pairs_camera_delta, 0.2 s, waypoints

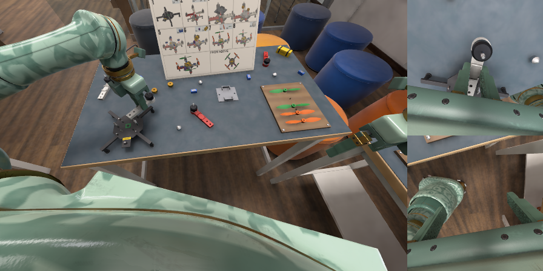R 380 34 340, -1 48 88, 99 -11 7, 110. L -216 -108 469, 0 48 88, 81 52 -28, 19. Base. Head 14 62. Camera 432, 0 -47 -88

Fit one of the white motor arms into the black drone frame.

R: position x=+0 y=+0 z=+0 | L: position x=-1 y=+1 z=+5 rotation rx=+0.0 ry=+0.0 rz=-0.1 grip=-10 | base forward=+0 left=+0 turn_left=+0.0
